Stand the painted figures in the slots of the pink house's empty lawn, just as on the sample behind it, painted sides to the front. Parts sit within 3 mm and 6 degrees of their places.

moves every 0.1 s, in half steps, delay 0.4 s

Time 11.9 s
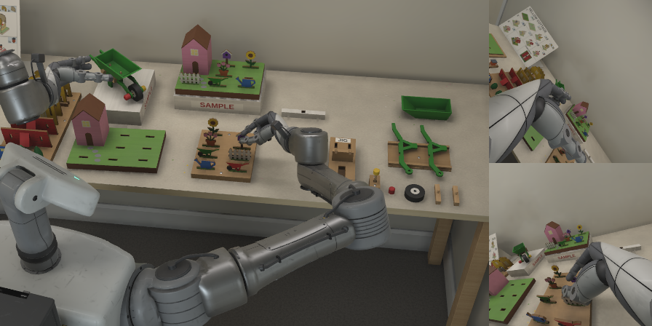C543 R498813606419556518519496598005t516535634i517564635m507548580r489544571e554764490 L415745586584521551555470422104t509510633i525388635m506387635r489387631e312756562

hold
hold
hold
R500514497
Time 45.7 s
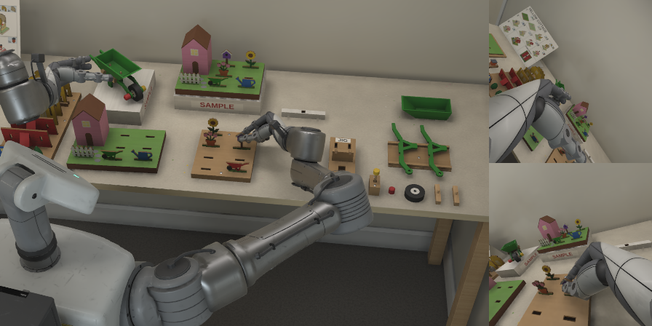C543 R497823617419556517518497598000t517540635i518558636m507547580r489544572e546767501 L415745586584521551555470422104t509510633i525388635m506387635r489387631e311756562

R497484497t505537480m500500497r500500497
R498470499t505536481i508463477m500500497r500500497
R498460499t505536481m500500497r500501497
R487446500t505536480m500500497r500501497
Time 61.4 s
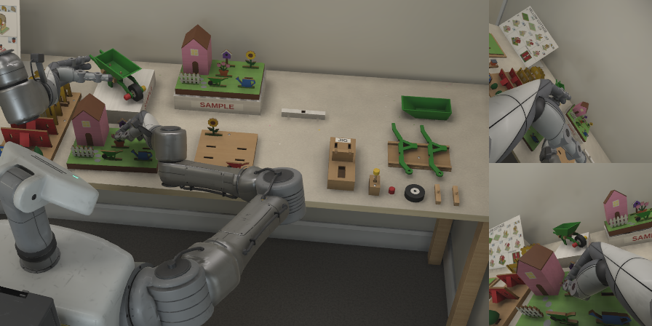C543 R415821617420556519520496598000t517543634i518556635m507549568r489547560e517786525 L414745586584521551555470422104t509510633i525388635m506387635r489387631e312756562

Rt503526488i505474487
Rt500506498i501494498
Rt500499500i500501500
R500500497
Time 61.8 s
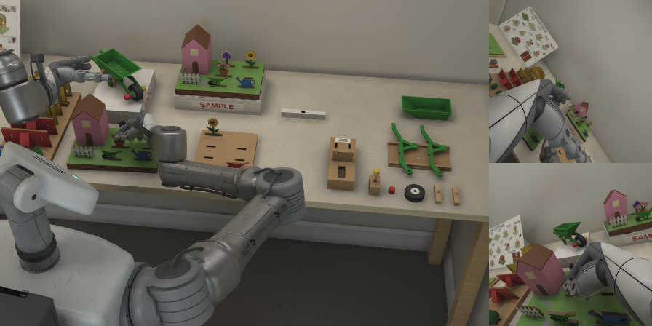C543 R415821617420556519520496598000t517543634i518556635m507549568r489547560e517786525 L414745586584521551555470422104t509510633i525388635m506387635r489387631e312756562

hold
Rt500499500i500500499
Rt500497499i500503499
Rt499494500i499508499m500499505r500498504
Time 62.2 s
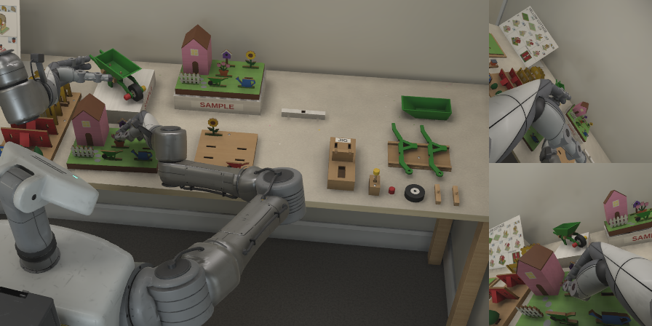C543 R415821617420556519520496598000t517542634i518557636m507549568r489547560e517785525 L414745586584521551555470422104t509510633i525388635m506387635r489387631e312756562

Rt499494500m500499504r500499506
Rt500497501i499505501m500499508r500499506
R501494498t500500501i499501501m500500505r500499506
R503484497m500501504
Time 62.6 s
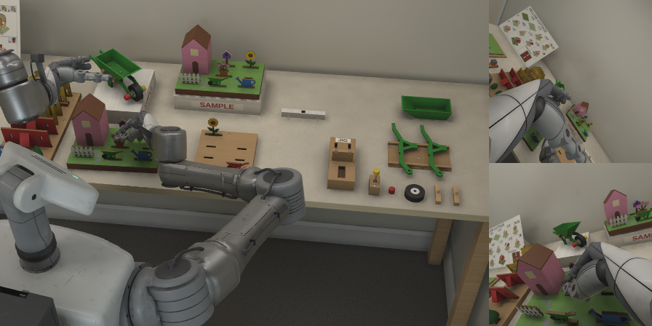C543 R415821617420556518520496598000t517539634i518559635m507549568r489547560e517786525 L414745586584521551555470422104t509510633i525388635m506387635r489387631e312756562

R510472498t500501500i500499500m500500502r500498504
R531464503m500500502r500499502e517456499
R558464509m500500502
R588470517m500500502
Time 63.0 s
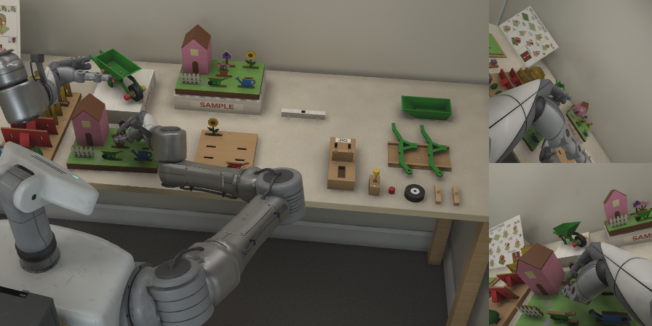C543 R415821617420556519520496598006t516535634i517566636m507547575r489545567e517786525 L414745586584521551555470422104t509510633i525388635m506387635r489387631e312756562

R607480520500498500500
R615486522m500500502
R615492522
R615496522
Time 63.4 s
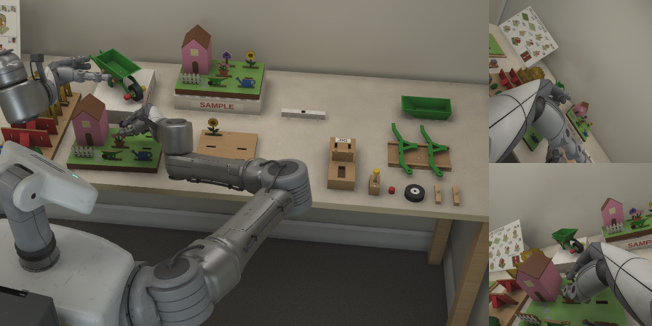C543 R421815619420556519520496598005t516536634i517565636m507547578r489543571e521778524 L414745586584521551555470422104t509510633i525388635m506387635r489387631e311755562

R615498522
R615500522
R611506521500500500500
R598510518e502492501
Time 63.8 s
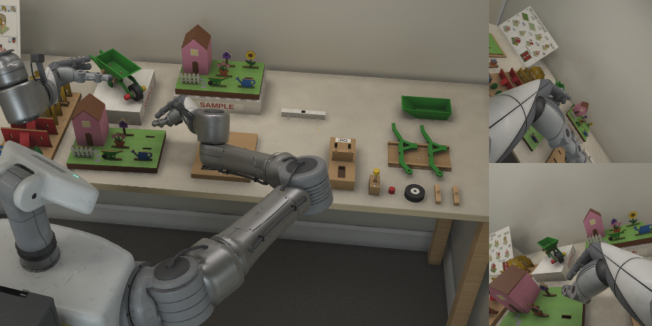C543 R444812623419556518519496598005t516536634i517565636m507547580r489543571e530771518 L414745586584521551555470422104t509510633i525388635m506387635r489387631e311756562

R578518513500500500500
R542526507
R513534500
R498534499
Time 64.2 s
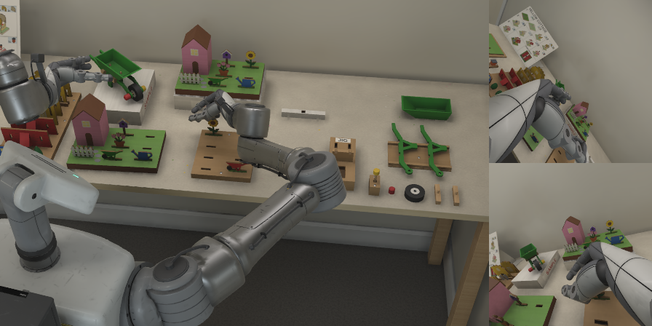C543 R467813629419556518519496598005t516536634i517565636m507547580r489543571e534764515 L414745586584521551555470422104t509510633i525388635m506387635r489387631e311756562

R497528497
R497516497
hold
R500498497
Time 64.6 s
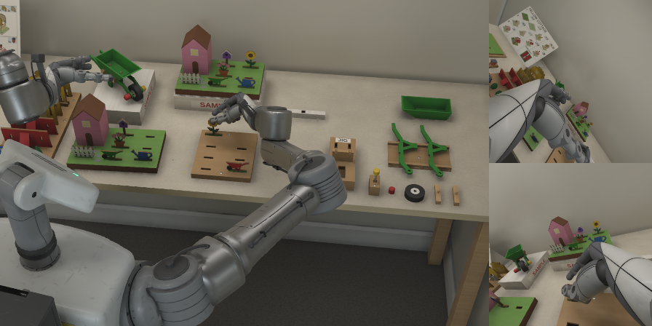C543 R478818631419556517519496598005t516536634i517565636m507548580r489543571e534767515 L414745586584521551555470422104t509510633i525388635m506387635r489387631e311755562

hold
hold
hold
R497498497
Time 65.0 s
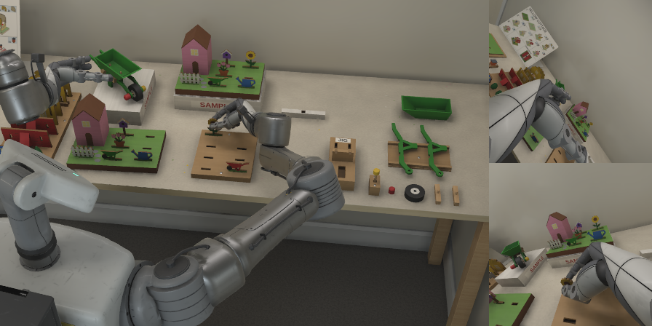C543 R478822631419556518519496598005t516536634i517565636m507547580r489543571e534771515 L414745586584521551555470422104t509510633i525388635m506387635r489387631e311755562

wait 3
Rt500503500i500497500
Rt501505500i501494500
Rt501505500
Rt501505500i501494500
Rt501504500i501494500
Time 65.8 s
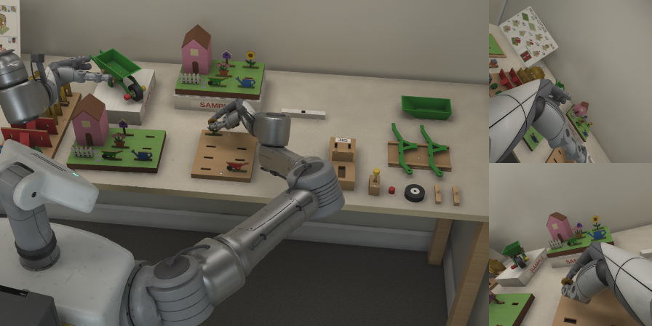C543 R477822631419556518519496598005t516536634i517565636m507547580r489543571e534771515 L414745586584521551555470422104t509510633i525388635m506387635r489387631e311755562

Rt501505500
Rt501510496i502488495m500500499r500500499
R500498497t503526488i504475487m500500496r500500497
Rt505539478i507465478
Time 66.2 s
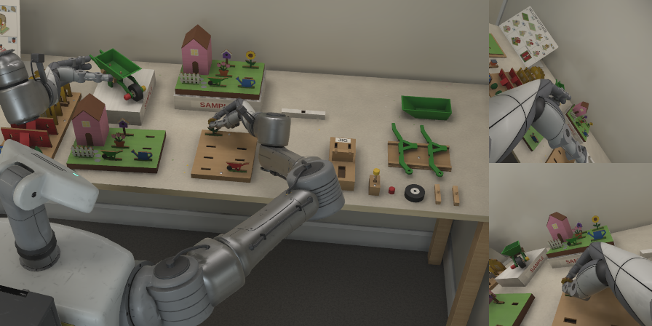C543 R477822631419556518519496598000t517541635i518560636m507548580r489543571e534771515 L414745586584521551555470422104t509510633i525388635m506387635r489387631e311755562

Rt506541477i507465477m500500497r500500497
R500494497t505539479i507463477m500500497r500500497
R500486497t505538480i508462477m500500497r500500497
R498478499t505538480m500500497r500500497
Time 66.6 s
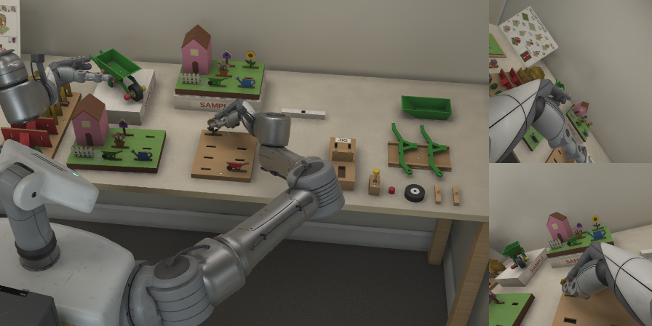C543 R477822631419556518519496598000t517541635i519555636m507548579r489543570e534771515 L414745586584521551555470422104t509510633i525388635m506387635r489387631e311755562

R494470498t505538479m500500497r500501497
R481464497t505537480m500500497r500501497
R453468494t505537480i509461476m500500497r500501497
R423478492t505537480m500500497r500501498
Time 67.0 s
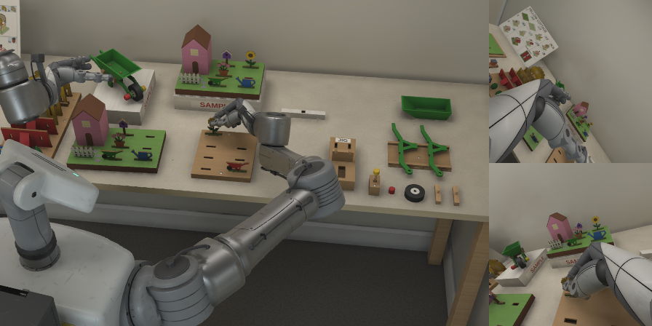C543 R477821631419556518519496598000t517544634i518557636m507548575r489543566e534770515 L414745586584521551555470422104t509510633i525388635m506387635r489387631e311755562

R400486491t505537480m500500497
R393492490t505537480m500501498r500502499
R390496491t505537480
R393498490t505537480
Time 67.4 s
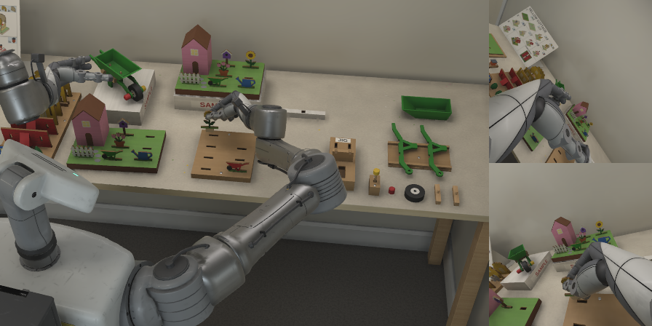C543 R473815631419556518519496598000t518544634i518557636m507548571r489544562e534766515 L414745586584521551555470422104t509510633i525388635m506387635r489387631e311755562

R403500491t505537480
R423504492t505537480
R450510494t505537480
R474512496t504537480
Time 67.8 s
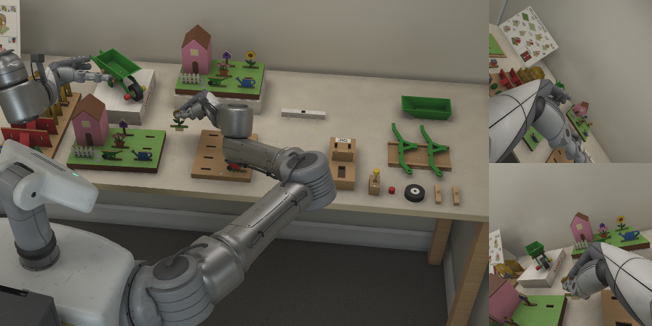C543 R452814629419556518519496598000t518544634i518557636m507549568r489546561e529768519 L414745586584521551555470422104t509510633i525388635m506387635r489387631e311755562

Rt504537480
Rt504537480
Rt504537480
Rt504537480
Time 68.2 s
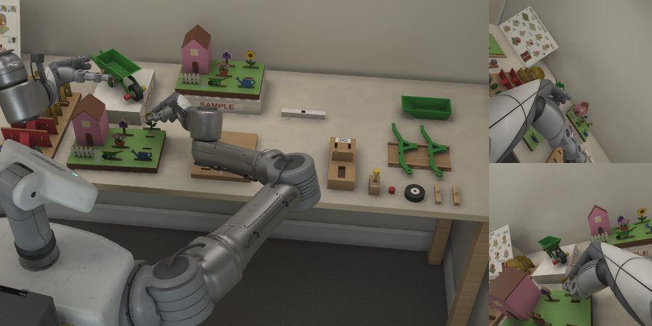C543 R435815628419556518519496598000t518544634i518557636m507549568r489547560e523774523 L414745586584521551555470422104t509510633i525388635m506387635r489387631e311755562

Rt504537480
Rt504537480
Rt504537480
R501500498t504537480
Rt504537480
Rt504537480
Rt504537480
Rt504537480
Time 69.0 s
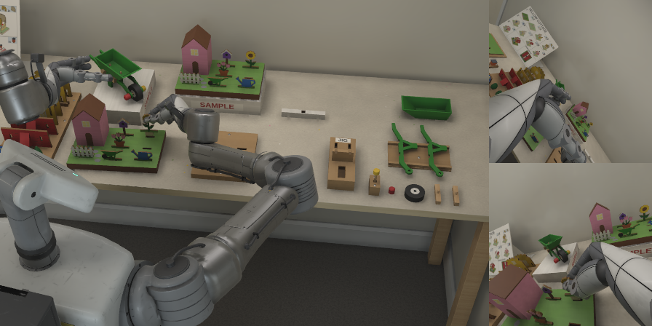C543 R434816628419556518519496598000t518544634i518557636m507549568r489547560e522775524 L414745586584521551555470422104t509510633i525388635m506387635r489387631e311755562

R500498497504500498500t504537480
R500500497507498498500t504537480
R501504496506498500500t504537480
R503504497t504537480
R500504497t504537480
R498504499t504537480
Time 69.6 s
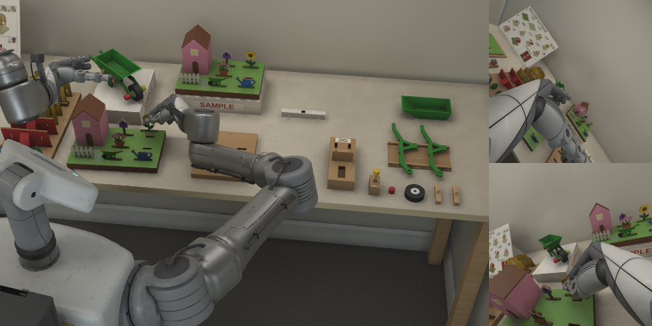C543 R434816628419556518519495598000t518544634i518557636m507549568r489547560e522776524 L414745586584521551555470422104t509510633i525388635m506387635r489387631e311755562

R500506497t504537480
R500506497t504537480i509461475
R500504497t504537480
Rt504537480
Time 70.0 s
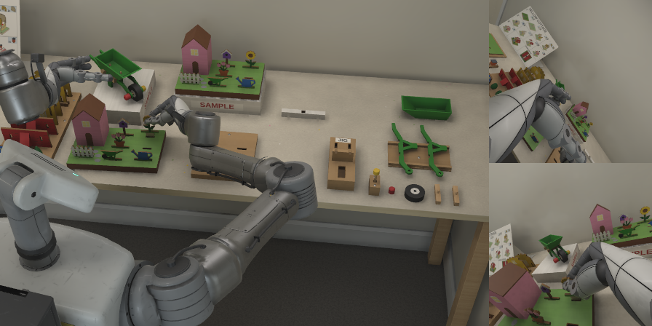C543 R434817628419556519518493598000t518544634i518557636m507549568r489547560e522779523 L414745586584521551555470422104t509510633i525388635m506387635r489387631e311755562

Rt504537480
Rt504537480
Rt503537480
Rt503537480
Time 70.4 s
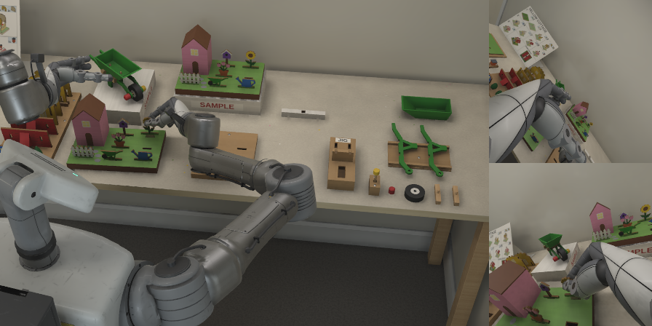C543 R434819628419556519518493598000t517544634i518557636m507549568r489547560e522781523 L414745586584521551555470422104t509510633i525388635m506387635r489387631e311755562

R500502497t503537480
R500506497t503537480
R501508498t503537480
R501506498t503537480
R501504498t503537480
Rt503537480
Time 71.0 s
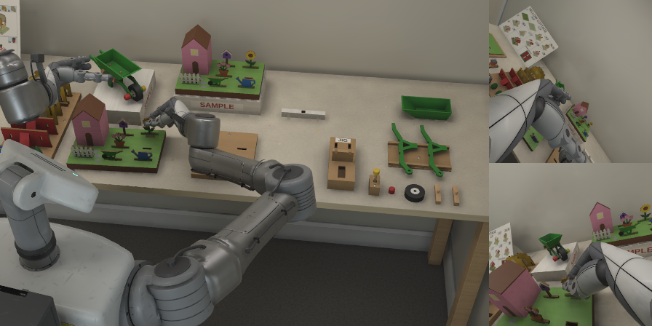C543 R434819628419556519518493598000t517544634i518557636m507549568r489547560e522781523 L414745586584521551555470422104t509510633i525388635m506387635r489387631e311755562

Rt503537480
Rt503537480
Rt503534483i508464479
Rt501516494i503483493
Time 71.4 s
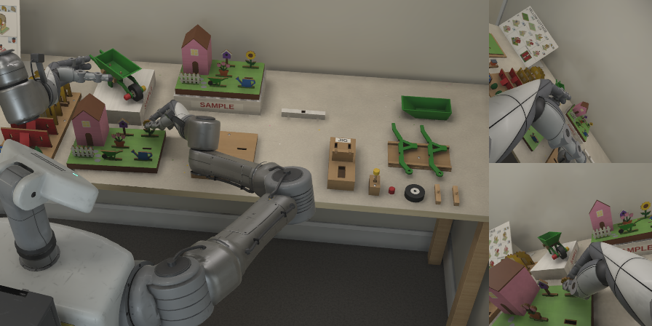C543 R434821628419556519518493598000t517544634i518557636m507549568r489547560e521783523 L414745586584521551555470422104t509510633i525388635m506387635r489387631e311755562

Rt500499500i500501500
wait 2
Rt500500499i500500499
Rt500499500i500501500
Rt499495500i499506500m500499502r500499502
Rt499490500i499510499m500501504r500498505
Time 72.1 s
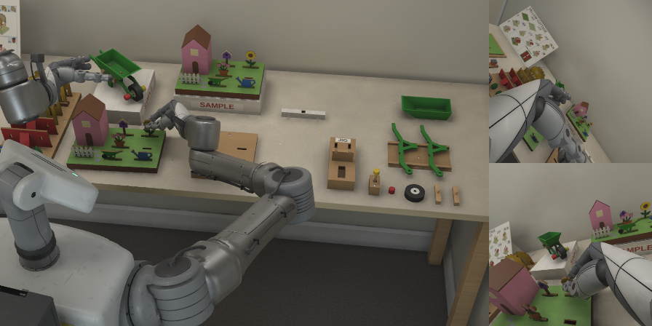C543 R434821628419556519518493598000t517542634i517559636m507549568r489547560e521783523 L414745586584521551555470422104t509510633i525388635m506387635r489387631e311755562

Rt498488500i499512499m500499507r500497507
Rt498489500i499511500m500499504r500498507
Rt499494500m500497505r500499505
Rm500498504r500500503
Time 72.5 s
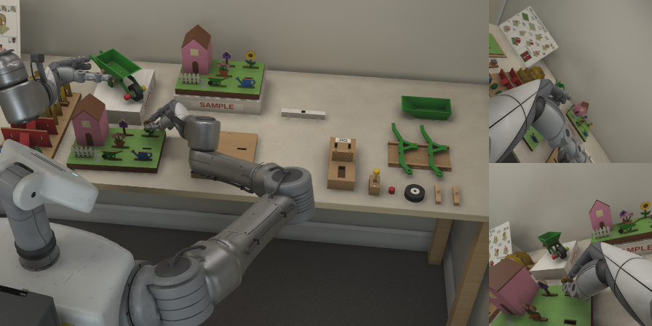C543 R434821628419556519518493598000t517540634i517561636m507548568r489546561e521783523 L414745586584521551555470422104t509510633i525388635m506387635r489387631e311755562

Rr500500502
Rm499500502
R501490496m499501502
R501482496
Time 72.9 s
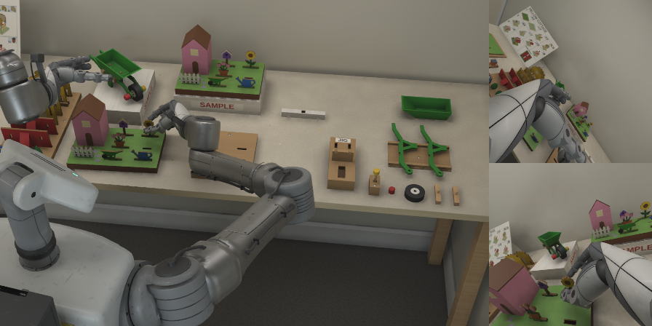C543 R434821628419556519518493598017t515527634i516574635m507547575r489543569e521783523 L414745586584521551555470422104t509510633i525388635m506387635r489387631e311755562

R501466496
R504452493m500501501
R514438480
R527430465e537424481
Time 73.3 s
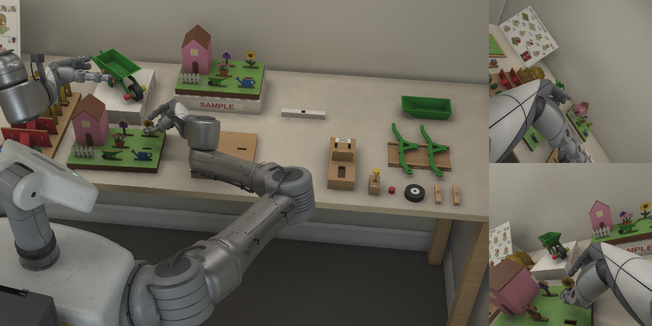C543 R434820628419556519518493598018t515527634i516575635m507546579r489543571e522782523 L414745586584521551555470422104t509510633i525388635m506387635r489387631e311755562

R542438447498498499500e550428469
R554454433e560446451
R562474424497496500500
R566484419497496500500
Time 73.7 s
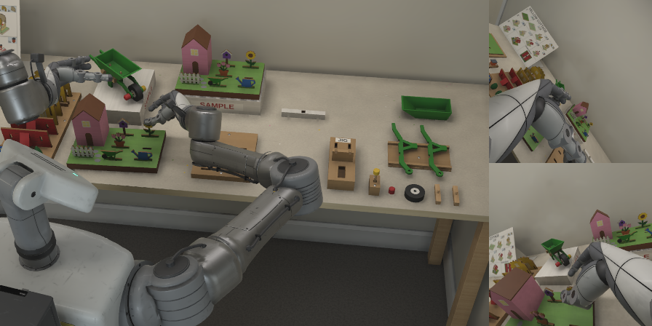C543 R436810626419556519518493598019t515527634i516575635m507547580r489543571e525775522 L414745586584521551555470422104t509510633i525388635m506387635r489387631e311755562

R564500418496496499500
R563502420
R555504429497496500500
R548506441
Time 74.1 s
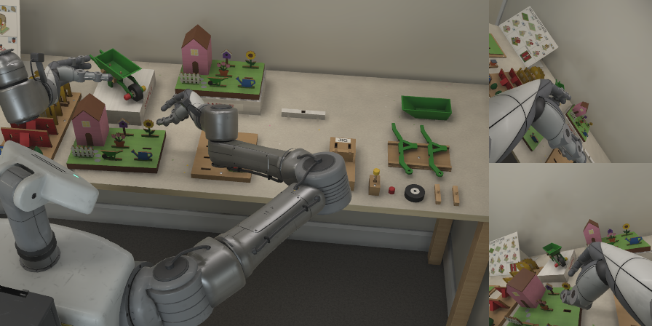C543 R447801612419557518517494598019t515527634i516575635m507547580r489543571e537763512 L414745586584521551555470422104t509510633i525388635m506387635r489387631e311755562

R530506462498496499500
R513504482
hold
hold
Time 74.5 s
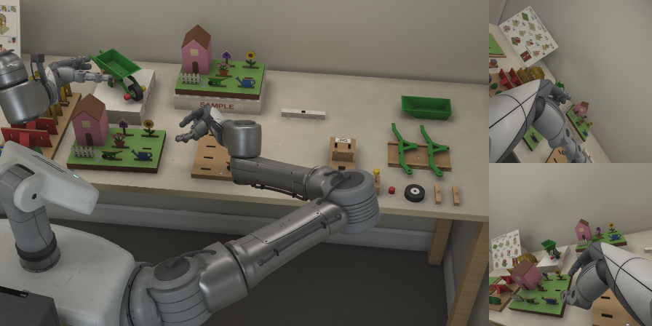C543 R460802597419557516516495599019t515527634i516575635m507547580r489543571e549760497 L414745586584521551555470422104t509510633i525388635m506387635r489387631e311756562

hold
hold
R498498499
hold
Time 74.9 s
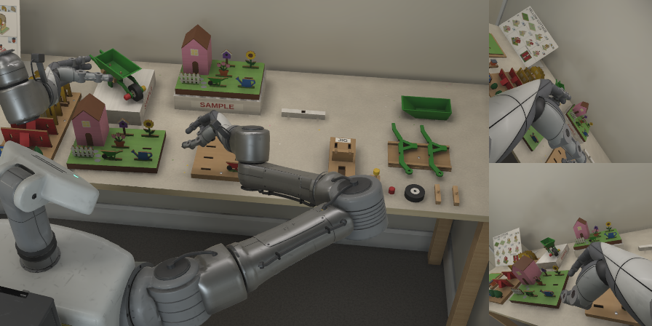C543 R463803594420558515515496599019t515527634i516575635m507547580r489543571e552759492 L414745586584521551555470422104t509510633i525388635m506387635r489387631e311756562

R497498497
hold
hold
hold
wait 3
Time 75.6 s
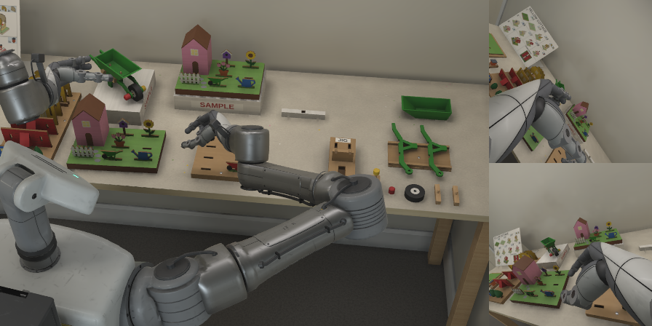C543 R462803594420558514515496599019t515527634i516575635m507547580r489543571e552759492 L414745586584521551555470422104t509510633i525388635m506387635r489387631e311756562

hold
hold
hold
hold
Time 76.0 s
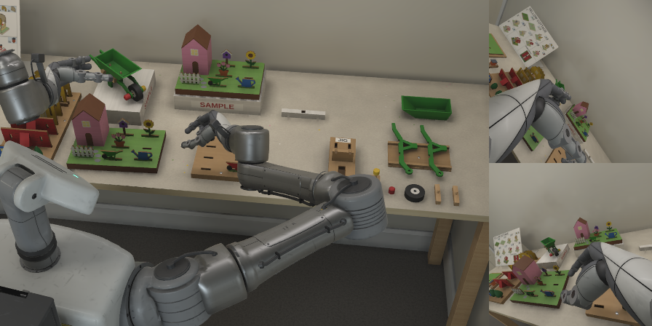C543 R462803594420558514515496599019t515527634i516575635m507547580r489543571e552759492 L414745586584521551555470422104t509510633i525388635m506387635r489387631e311756562

hold
hold
hold
hold
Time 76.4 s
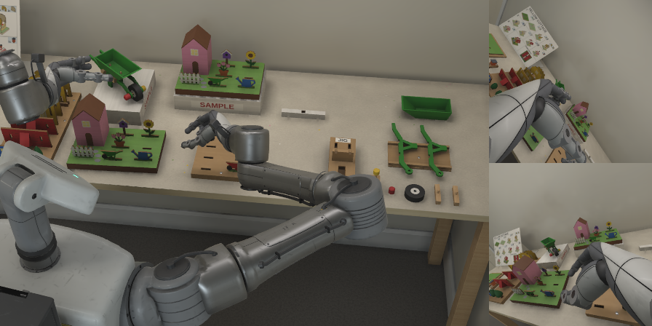C543 R462803594420558514515496599019t515527634i516575635m507547580r489543571e552759492 L414745586584521551555470422104t509510633i525388635m506387635r489387631e311756562

done
